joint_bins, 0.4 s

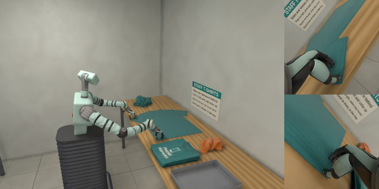R joints 57 37 -38 63 56 -67 48, 677 -240 13, 1 0 -100, 100 2 1, 31, tips 13 18 104, 18 61 105, 3 62 105. L joints 35 53 -32 102 60 -72 52, 543 262 13, 1 0 -100, -98 20 -1, 31, tips 13 -18 104, 18 -61 105, 3 -62 105. Torso joints 226. Base. Camera 84 -1703 960, 27 91 -31, 96 -29 -1

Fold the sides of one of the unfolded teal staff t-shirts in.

127 129 128 130 128 127 129 12 129 135 126 127 122 127 128 123 127 127 128 128 129 127 128 128 11 128 123 127 127 133 127 128 132 127 128 128 128 128
